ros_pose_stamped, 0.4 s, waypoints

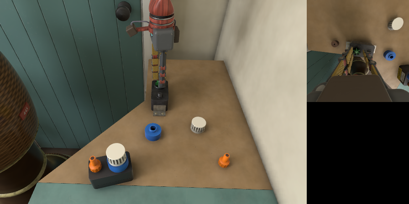R 653 40 89, 1 0 -100, 8 -100 0, 36. Camera 592 -479 498, 5 71 -71, 100 -7 0
pose: {position: {x: 0.6528, y: 0.0401, z: 0.0893}, orientation: {x: 0.999, y: 0.041, z: 0.005, w: 0.002}}
gripper: {position: 0.0359}

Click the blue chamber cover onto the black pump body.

pose: {position: {x: 0.6301, y: -0.0431, z: 0.1057}, orientation: {x: 0.993, y: -0.031, z: 0.109, w: 0.007}}
gripper: {position: 0.0659}
